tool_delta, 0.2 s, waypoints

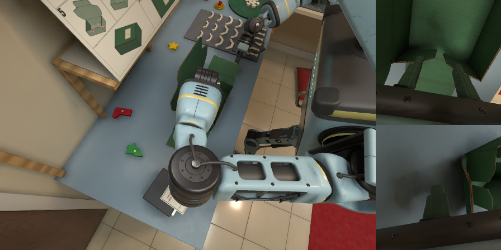R 263 699 631, -32 71 -63, -30 -71 -64, 0. L 72 646 352, -1 100 1, 90 1 -44, 52. Base. Camera 726, 4 91 41, 100 -5 0

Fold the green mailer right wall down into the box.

R499500501500500500500 L501500514498499500502 B500500500
